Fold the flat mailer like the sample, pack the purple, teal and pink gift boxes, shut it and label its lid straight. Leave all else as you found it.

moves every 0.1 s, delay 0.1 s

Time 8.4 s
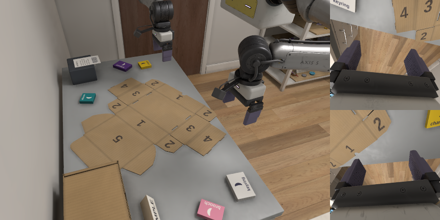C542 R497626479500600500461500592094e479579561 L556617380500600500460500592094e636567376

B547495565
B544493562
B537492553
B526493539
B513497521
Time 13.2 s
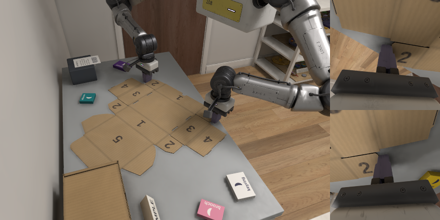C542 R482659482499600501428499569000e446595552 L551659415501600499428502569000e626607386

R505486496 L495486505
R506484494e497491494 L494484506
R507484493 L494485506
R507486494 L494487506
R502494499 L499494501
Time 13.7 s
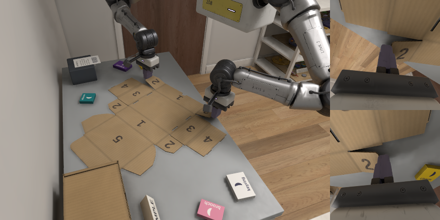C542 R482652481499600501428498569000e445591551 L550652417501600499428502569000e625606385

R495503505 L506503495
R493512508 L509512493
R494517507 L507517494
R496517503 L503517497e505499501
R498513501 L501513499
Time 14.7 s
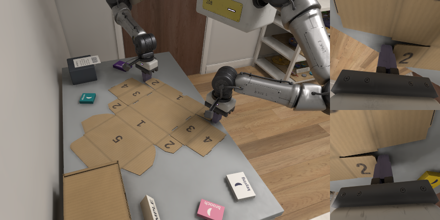C542 R481659482500600500428500569000e446594553 L551659416500600500428500569000e627606386

R504496496 L496496504
R504492496 L496493504
R506488495 L495489506
R508485493 L493485508
R510483490 L491483510
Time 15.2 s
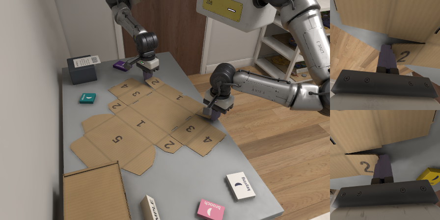C542 R483656481499600501428499569000e446593551 L550656416501600499428501569000e625607386

R514482487498500498500 L487482513502500503500
R518482483496500496500e500496485 L484483516504500504500
R522486479496500496500e502499480 L479487521504500504500
R523491478496500496500e505503477 L477491523504500503500
R522494479496500496500 L477494522504500504500
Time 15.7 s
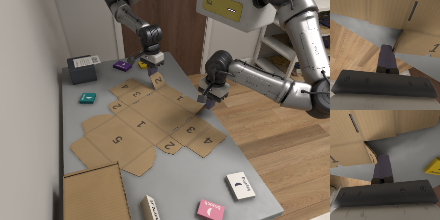C542 R490646474503600497428504569000e446591544 L543647423497600503428496569000e617609386

R521500480496500496500 L479499520503500504500
R520507481497500497500 L481506519503500504500
R518513484497500497500 L483512517503500504500
R515517487496500497500 L486517513504500503500
R512519489496500496500 L489519511504500503500
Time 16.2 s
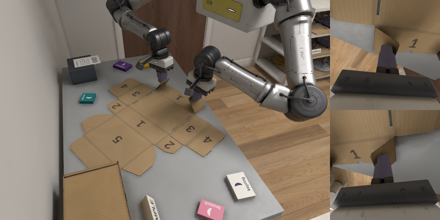C542 R500648464509599491429513569000e450596535 L532648434490599509428487569000e606617390

R508519492 L492519508503500503500
R505517495498500498500 L495517505
R503511498 L497511502501500501500
R500504500 L499504501500500501500
R498492502501500501500 L502492498499500500500
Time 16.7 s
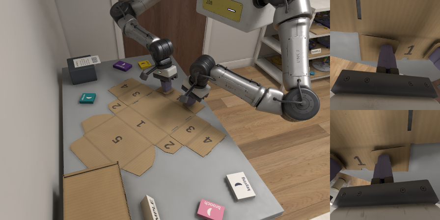C542 R504656460514598487429519568000e453602534 L528656437487598514429481568000e606622394

R496481504e493486499 L504481496499500499500
R492474507502500502500 L508475492498500498500
R487473511503500503500 L512473488497500497500
R483475516504500504500 L517475484496500495500
R480478517505500505500 L518477481496500495500
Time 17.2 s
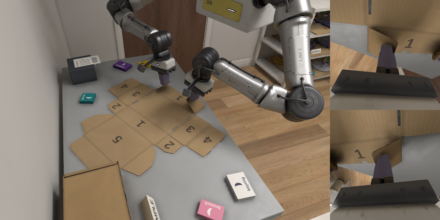C542 R502648462511599489429516568000e450596535 L531648435488599511429484568000e606618390

R475480509 L510481476497500496500
R469483497502500502500 L498484468498500498500
R457490484502500502500 L486490456498500498500
R447496475502500502500 L478495445498500498500
R442499472502500502500e498486491 L475499440498500498500
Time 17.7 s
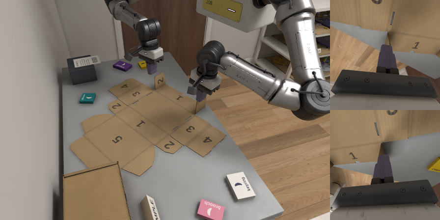C542 R486637465505600495428507569000e445587539 L534637419495600505428493569000e609608384

R441499472502500502500 L475500440498500498500
R440500472502500502500 L475500440497500498500
R443504473502500503500 L475503442497500498500
R452517477 L479517451
R464530483501500502500 L485531463498500499500e486503502
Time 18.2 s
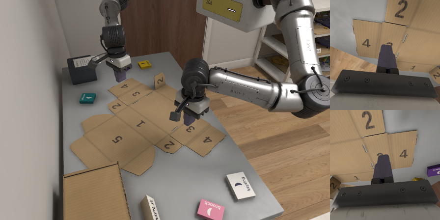C542 R457637451502600499428503569000e446582531 L522637390499600502428498569000e601602380

R481534491 L492534481e492505503
R494528497 L497528494
R500516499 L500516500
L500506501
hold
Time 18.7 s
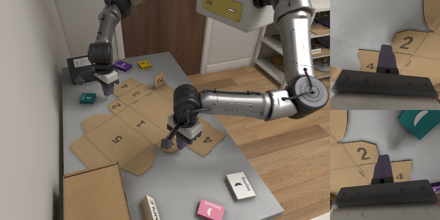C542 R444651445500600501428500569000e450587525 L516651377500600500428500569000e598605382

R500500500
R500502500 L500502500
R500509499 L499509499
R500515498 L499516497
R501517499 L499517497
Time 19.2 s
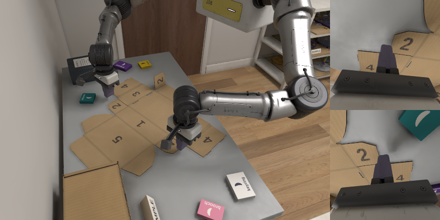C542 R444652445500600500428500569000e450588524 L516652377500600500428500569000e597605382

R500515500 L500514499
R500511500e502502498 L500510500
R501507499 L499507501500501500500
R504503496 L495503504
R507502492 L493502507
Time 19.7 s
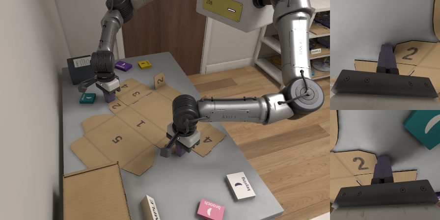C542 R445659445500600500428500569000e452591523 L516659376500600500428500570000e597608384

R508502492 L494502506
R506501495 L497501503
R506497496 L497496503
R506492496 L497491503
R506486495 L496486504
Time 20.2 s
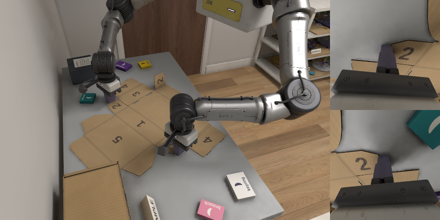C542 R446659444499600501428499570000e452591522 L514659377501600499428501570000e595608384

R506484494 L494485506
R507484493 L494484507
R507486494 L494486507
R502494499 L500494501
R495503506 L506503495
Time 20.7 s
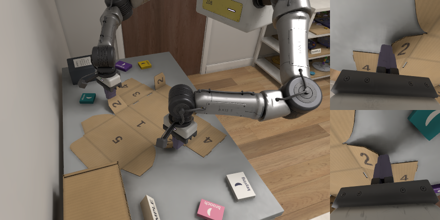C542 R447652442499600501428499570000e451588521 L513652378501600499428501570000e594606383

R493512509 L508512493
R493517506 L506517494
R496517503 L504517497
R499513501 L502513499
R502507499 L499507501
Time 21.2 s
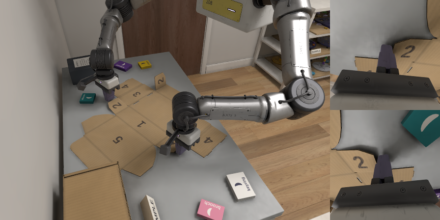C542 R444657445500600500428500569000e451591523 L516657376500600500428500570000e597607383

R502502498 L497503502
R504500495 L495500504
R506500494e501496494 L494499506
R505498495e500495495 L495498504
R504496496e500497498 L496496504
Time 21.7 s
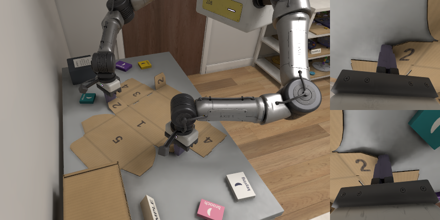C542 R446659443500600501428499570000e452591522 L514659377500600500428500570000e595608384

R505492496 L496492504
R507489495 L495489506
R509485493 L493485508
R511484491499500499500 L490483510501500501500
R514482487498500498500 L487483513502500502500
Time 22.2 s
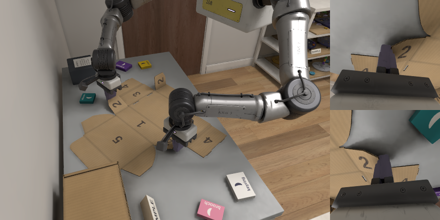C542 R447655442499600501428499570000e452589521 L513655378501600499428501570000e594607383

R518483484497500497500 L483483517503500504500
R523486480496500496500 L479486521504500504500
R525491478496500496500 L477491523504500504500
R523494478496500496500 L478494522503500504500e483501505
R521499479496500496500 L479499521503500504500
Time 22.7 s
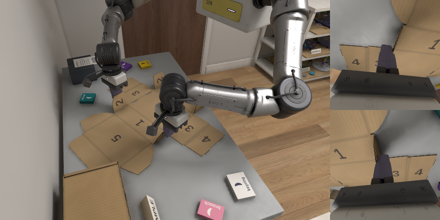C542 R456646434504600496429506570000e453587516 L504646387496600505428494570000e587607385

R519506481497500497500 L481507519503500503500
R518513484497500497500 L483513517504500503500
R515517487496500497500 L486517514504500504500
R512519489496500496500 L489519511503500504500
R508519492 L493520508502500503500
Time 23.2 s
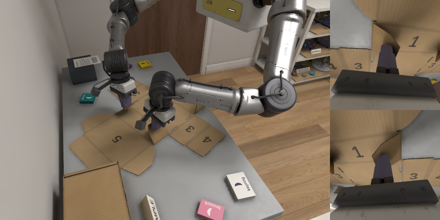C542 R466650424510599490429515569000e459591510 L494649396489599511429485569000e581611389

R505517495498500498500e505506496 L495517505502500502500
R502511498e502503498 L498511502
hold
R498492502501500501500 L502492498499500499500
R496482504 L504481496
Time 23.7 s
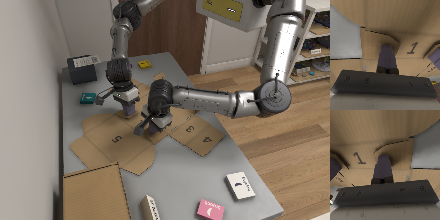C542 R468656422514598487430519568000e462594508 L492656399486598513430481568000e580614391

R491474507502500502500 L507474492498500498500
R488474511503500503500 L511473488497500497500
R483475516504500504500 L516474484496500496500
R483478518505498504500 L520477483495501495540
R491481513503491503500 L518480495496507497540
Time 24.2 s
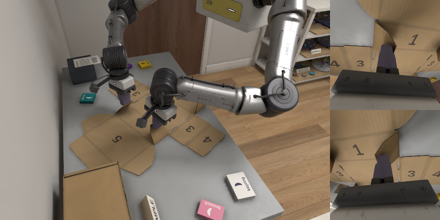C542 R463645427509599491429513569000e456588512 L497644394491599509429487569000e582609387

R502485507501483500500 L515484509498515499540
R510491503500477499500 L515490521498522499540
R513497501500473498500e501496495 L514495529497527499540
R515500499501472498500e503496493 L514498532497529500540
R515500499501472498500e504497492 L514498532497530500540
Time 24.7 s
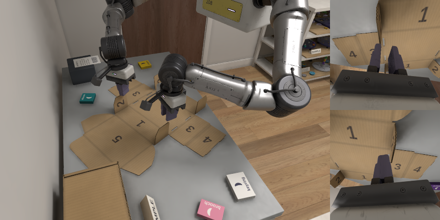C542 R464638430510599496410511543000e454583513 L506637400495600504453494588024e587605384

R516500499500471498500 L514499532497530499540
R516501499500471498500 L514498532498529500536
R516502499500471498500 L514499532498529500500
R516502499500472498500 L514499531497529500500
R517502498500472499500 L513498532497529500500
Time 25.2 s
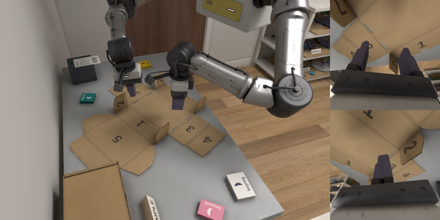C542 R471638430513599503401513497000e456583509 L512636415497600502500498600064e588605383

R518503498500471499500 L513498533498529499500
R520507497500472498500e508500488 L514501533498529499500e491499501
R522511495500473498500 L514507533497528500500e490494499
R526516492500476498500 L513520532498524500500e490497501
R529520491500480499500 L510532528499518500500
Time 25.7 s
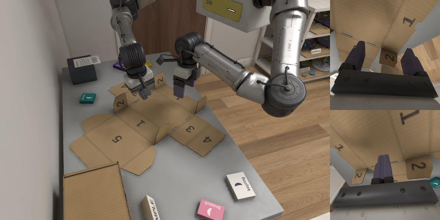C542 R482641428513599510419517444000e461584503 L520637434497600497556504583078e584604384

R525521492500488499500 L507533520499510500500
R519518493 L503526512
R509511495 L500514505
hold
hold
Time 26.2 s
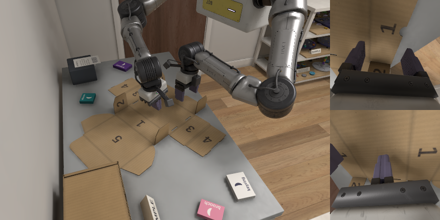C542 R494650424512598513432518429000e469589496 L524650443496600496570506572078e582609387

hold
R500510500 L501508500
R500519501 L501516500500501500500
R501521501 L501518500
R500518501 L500514500
